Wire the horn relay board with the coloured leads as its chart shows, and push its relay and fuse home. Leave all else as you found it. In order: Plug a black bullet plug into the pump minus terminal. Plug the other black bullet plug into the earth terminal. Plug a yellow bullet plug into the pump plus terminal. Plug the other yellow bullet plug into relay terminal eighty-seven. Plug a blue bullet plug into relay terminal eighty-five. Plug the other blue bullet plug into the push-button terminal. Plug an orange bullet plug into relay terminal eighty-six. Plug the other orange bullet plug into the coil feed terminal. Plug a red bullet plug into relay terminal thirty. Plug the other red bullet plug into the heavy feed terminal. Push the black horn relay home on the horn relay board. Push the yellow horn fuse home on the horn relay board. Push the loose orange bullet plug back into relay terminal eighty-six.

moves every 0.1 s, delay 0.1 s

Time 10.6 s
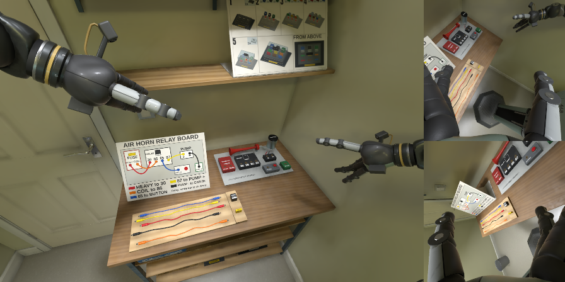C539 R595605352443561556560577478126t500424645i523603629m500574647r477603629e638532235 L471543330574561529554471421126t500576645i523397629m500426647r477397629e365538271

R455550505479516521500
R451552500477516521500
R446552496476517521500
R445549494475518521500
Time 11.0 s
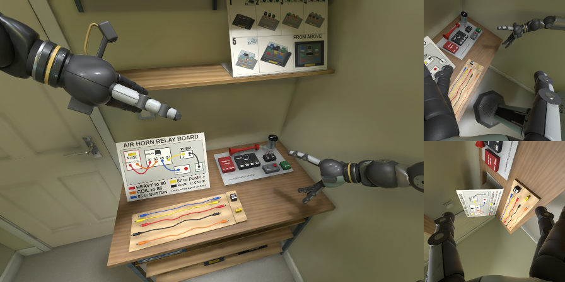C539 R574628354436559550524577441126t500424645i523603629m500574647r477603629e641545250 L471543330574561529554471421126t500576645i523397629m500426647r477397629e365538270

R444545492474518521500
R444540491474519521500
R444535492475521520500
R445528494476523520500
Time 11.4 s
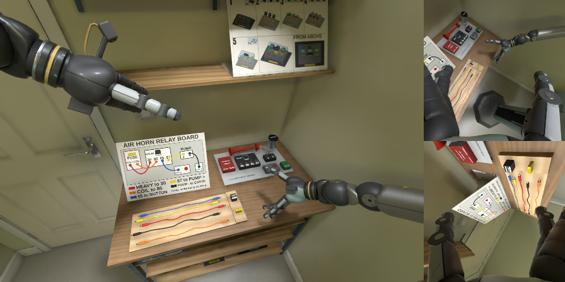C539 R550648351432556547482549415126t500424645i523603629m500574647r477603629e639560266 L471543330574561529554471421126t500576645i523397629m500426647r477397629e365538270

R448521498477523520500e484533529
R449516500477524521500e481532529
R452510503478525521500e479531527
R454508502478526521500e477530525
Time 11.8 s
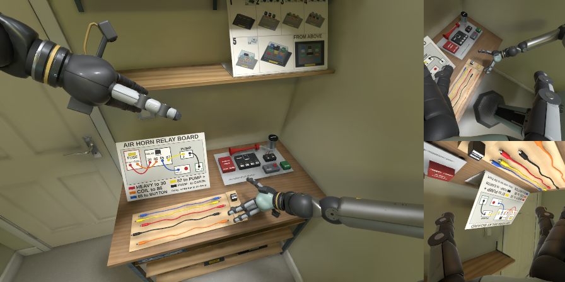C539 R527657351432552552442506419126t500424645i523603629m500574647r477603629e632575278 L471543329574560529554471421126t500576645i523397629m500426647r477397629e366538270

R456503503478527522500e475529524
R459501501478526523500e474527522
R460501499478526524500e472526522
R462499497478526524500e470524521
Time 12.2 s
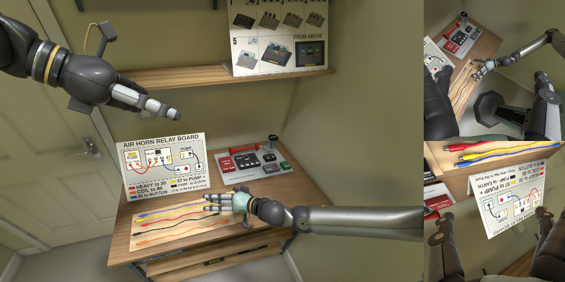C539 R508659353438549561422459453126t500424645i523603629m500574647r477603629e622587289 L471543329574560529554471421126t500576645i523397629m500426647r477397629e366538270

R463499494478526525500e469523519
R465499491479525525500e468521517
R468499489479524524500e468520515
R469499486479524523500e467519514
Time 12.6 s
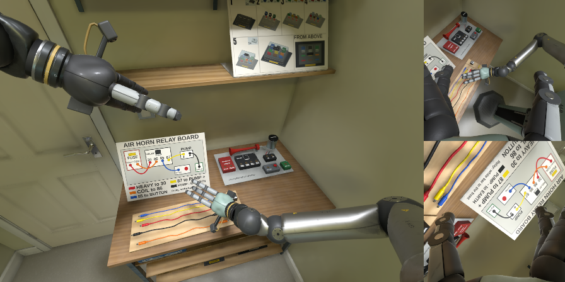C539 R492659351445549568435424502126t500424645i523603629m500574647r477603629e609598297 L471543329574560529554471421126t500576645i523397629m500426647r477397629e366538270

R471499484480523522500e467516513
R473499482480522522500e468514512
R476500481481521521500e469512510
R477500479481521520500e469511508
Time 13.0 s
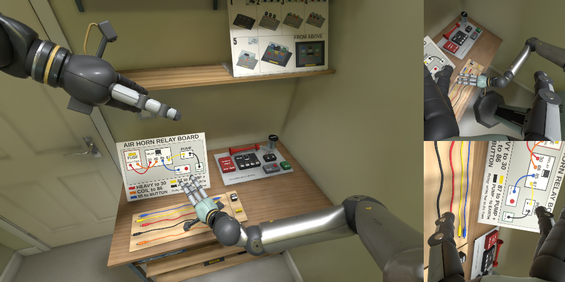C539 R480659344452553570472415545126t500424645i523603629m500574647r477603629e595605303 L471543329574560529554471421126t500576645i523397629m500426647r477397629e366538270

R479499479482520519500e470510506
R481500478483519517500e472510505
R483500477484518516500e473508504
R484500477485517515500e474507503
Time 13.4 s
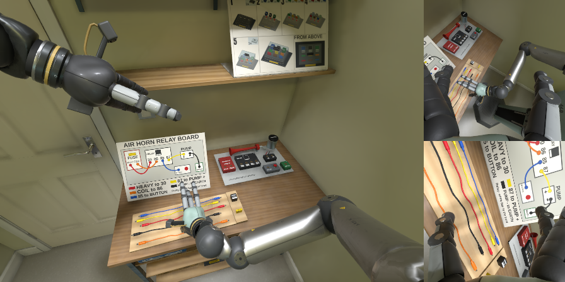C539 R470659335458559569512429569126t500424645i523603629m500574647r477603629e582610306 L471543329574560529554471421126t500576645i523397629m500426647r477397629e366538270

R486499478486516514500e476507502
R488500478487515512500e479506501
R489499479488514510500e480505500
R491499481489512509500e483505498
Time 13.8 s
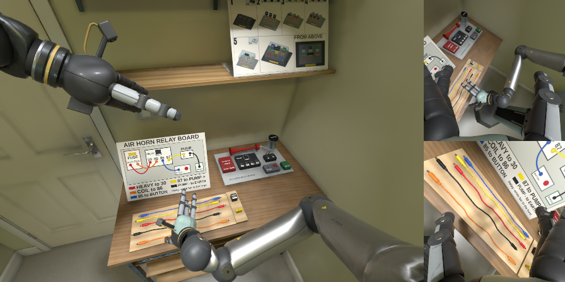C539 R464659326461565565543450575126t500424645i523603629m500574647r477603629e571612308 L471543329574560529554471421126t500576645i523397629m500426647r477397629e366538270

R492499482490511508500e486506497
R494499483491510507500
R496499486493508505500
R496499488495506504500
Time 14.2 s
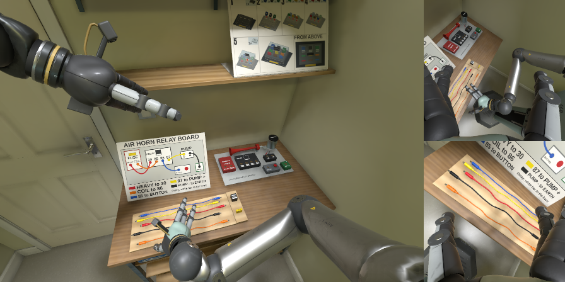C539 R461659319464570562560467573126t500424645i523603629m500574647r477603629e563613308 L471543329574560529554471421126t500576645i523397629m500426647r477397629e366538270

R497499490496505504500
R499499492497504503500
R500499495498502501500
hold
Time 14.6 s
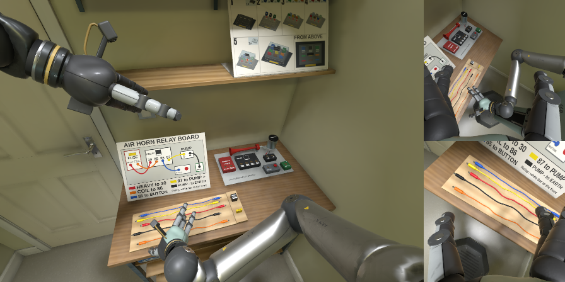C539 R459659316465572560566474570126t500424645i523603629m500574647r477603629e559613309 L471543329574560529554471421126t500576645i523397629m500426647r477397629e366538270

hold
hold
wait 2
R502498497
hold
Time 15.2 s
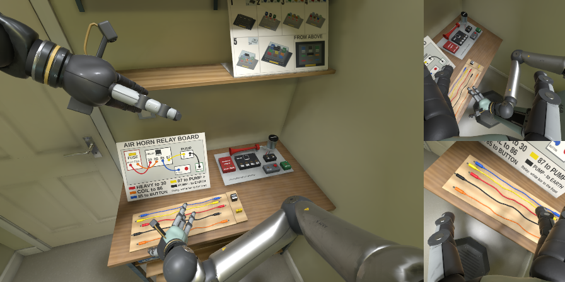C539 R459659316465572560566474570126t500424645i523603629m500574647r477603629e559613308 L471543329574560529554471421126t500576645i523397629m500426647r477397629e366538270

R502499498
hold
hold
Rt500501500m500499500 L499505497498497500500t500499500m500502500
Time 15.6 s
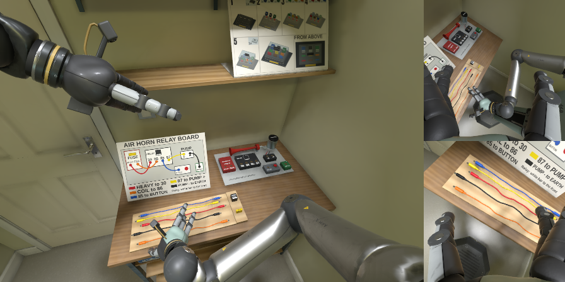C539 R459659315465572560566474570126t500424645i523603629m500574647r477603629e559613309 L471543329574560529554471421126t500576645i523397629m500426647r477397629e366538270

Rt500505500m500495500 L496512496495494499500t500495500m500505500
Rt500508500m500492500 L490518494491491498500t500492500m500508500
Rt500510500m500490500 L484522492489489497500t500490500m500510500
Rt500510500m500490500 L482524492488488497500t500490500m500510500
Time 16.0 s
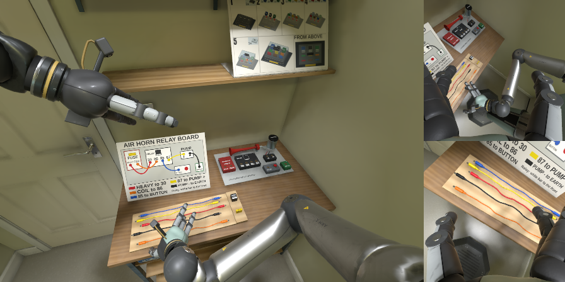C539 R459659315465572560566474570119t500430645i523603629m500567647r477603629e559613309 L467550328572562531562462431119t500570645i523397629m500433647r477397629e364541267

Rt500509500m500489500 L481525492488487497500t500491500m500511500
Rt500508500m500489500 L482526493488487497500t500492500m500511500
Rt500506499m500489499 L482526493487487498500t500494500m500511500
Rt500506499m500489499 L482526493487487498500t500494499m500511500
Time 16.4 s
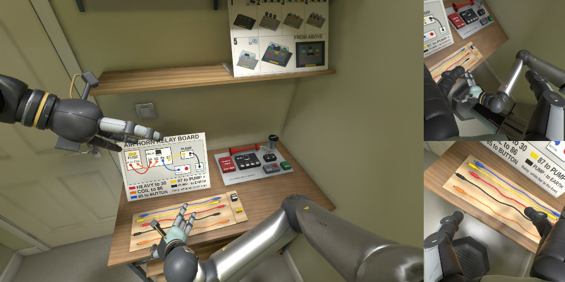C539 R460659316465572560566474570096t500440646i523603629m500554647r477603629e559613309 L459561325569564533571448452096t500560646i523397629m500446647r477397629e359547258

Rt500506500m500489500 L482525492488487498500t500494499m500511496
Rt500508499m500489500 L482525492488487498500t500493499m500511492
Rt500509500m500488501 L482526492488487498500t500492500m500511488
Rt500509500m500488500 L481525493488487498500t500491499m500510487
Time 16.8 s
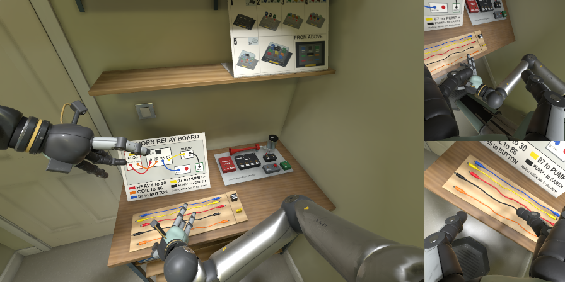C539 R460659316465572560566474570077t500447645i523603629m500542647r477603629e559613309 L450573322565568534576439479075t500553645i523397629m500460642r477397629e355550249

Rt500509500m500488500 L481526493488486498500t500490496m500510491
Rt500509500m500490500 L481526493488486498500t500490492m500510495
Rt500509500m500495500 L482526493488486498500t500491490m500511499
Rt500509500m500496500 L482526492488486499500t500491487m500510499
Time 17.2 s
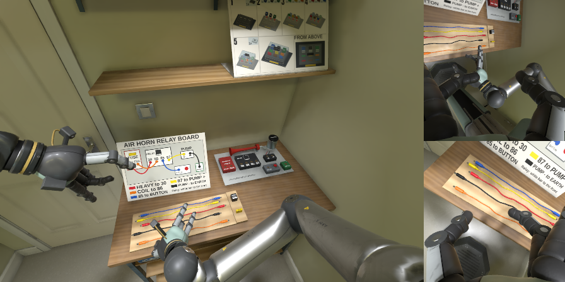C539 R460659316465572560566474570054t500457645i523603629m500529647r477603629e559613309 L441585320560573534575435507051t500541641i523397629m500472631r477397629e353553240

Rt500510500 L482525492488486499500t500491490m500505500
Rt500511500 L481526493488486499500t500491494m500504500
Rt500504499i500499501m500493498r500499501 L481526493489486499500t500492498
Rt500513497i500497503m500479493r500497503 L481526493489486499500t500493500
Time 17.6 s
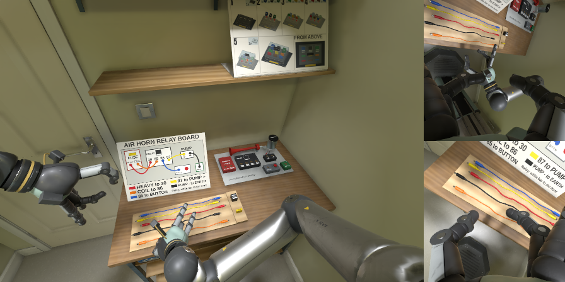C539 R460659316465572560566474570043t500466645i523603629m500526647r477603629e559613309 L433595317555577533571437531034t500532629i523397629m500479631r477397629e352555234

Rt500502500i500500499m500501500r500500499 L481526492489485499500t500494501
Rt500501500i500501499m500503501r500501499 L482526492489485499500t500494500
Rt500500501m500512503 L481525493489486499500
Ri500503497r500504497 L481526493489486500500t500498500
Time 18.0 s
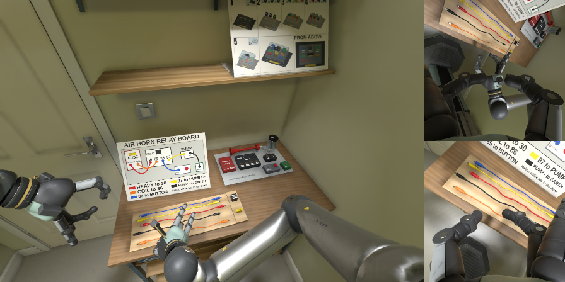C539 R460659316465572560566474570032t500471644i523600631m500521646r477600631e559613309 L423609314549582530558444559025t500524629i523397629m500481631r477397629e352555228

Rr500503497 L481526493489485500500t500498499i500501501m500505498r500501501
Rr500501499 L481526493489485500500t500500499i500500499m500501500r500500499
Ri500503497 L481526493489486501500t500499499m500502499
L481526493489485501500t500498501m500498501
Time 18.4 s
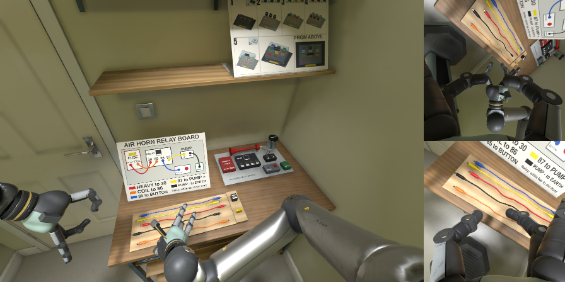C539 R460659316465572560566474570036t500472645i523600631m500526646r477603629e559613309 L413621311543587526542455579021t500522628i523399630m500483630r477399630e352556226

L481526493489485501500t500498501i500496497r500496497
L481526493490485501500i500496496r500496496
L481527492490485501500
L481527492490485502500i500499499r500499499
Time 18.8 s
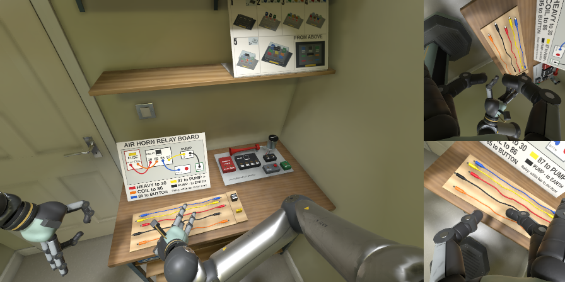C539 R460659316465572560566474570036t500472645i523600631m500526646r477602629e559613309 L405631309537590521526468591020t500520629i523398630m500482631r477398630e352558226

L481526493490485502500
L481526493490485502500
L480527493489484502500
L480527493490485503500
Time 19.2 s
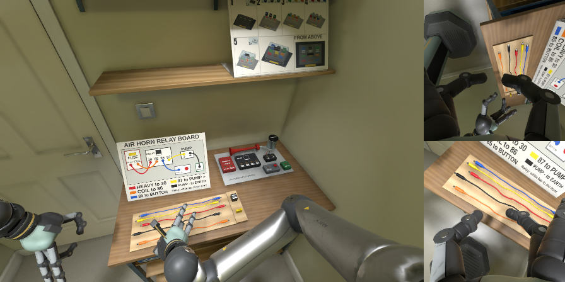C539 R460659316465572560566474570036t500472645i523600631m500526646r477602629e559613309 L395645305530595513501486599020t500520629i523397629m500482631r477397629e352560227

L481527493490485503500e501506510
L481526493490485503500e501505512
L483523494491487503500
L487518495493490503500
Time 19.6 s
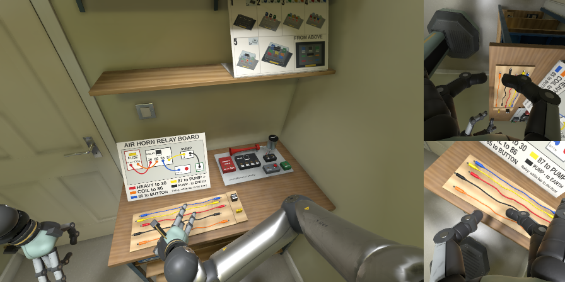C539 R460659316465572560566474570036t500472645i523600631m500526646r477602629e559613309 L386657303524597505479501598020t500520629i523397629m500482631r477397629e353563231

L492511496496493502500
L496505497498496501500
hold
L501499499
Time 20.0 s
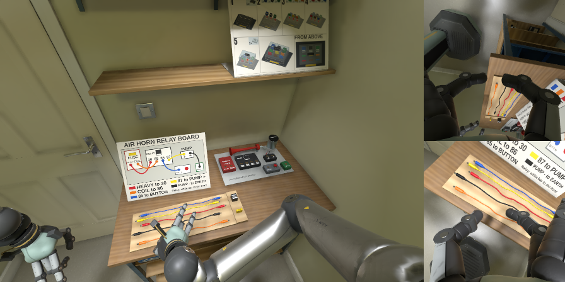C539 R460659316465572560566474570036t500472645i523600631m500526646r477602629e559613309 L382662301522598501470506595020t500520629i523397629m500482631r477397629e353565234

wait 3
L502498499
hold
L502498499
hold
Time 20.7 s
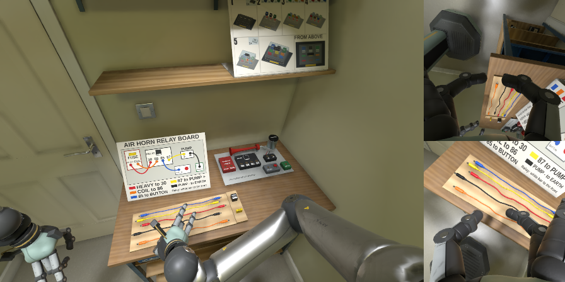C539 R460659316465572560566474570036t500472645i523600631m500526646r477602629e559613309 L382662301522598501470506595020t500520629i523397629m500482631r477397629e353565234

hold
B501499500
B505492496
B512479490
B519466485
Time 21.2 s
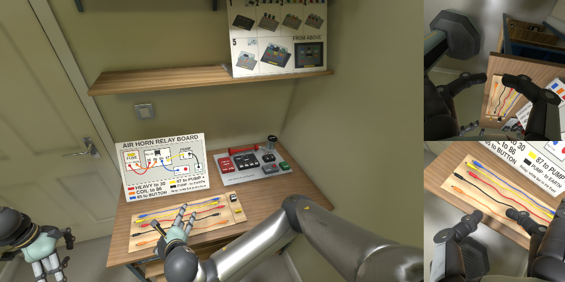C539 R461659316465572560566473570036t500472645i523600631m500526646r477602629e560613310 L383662302522598501470505595020t500520629i523397629m500482631r477397629e354565234

B523457481
B524455480
B523459481
B517471486
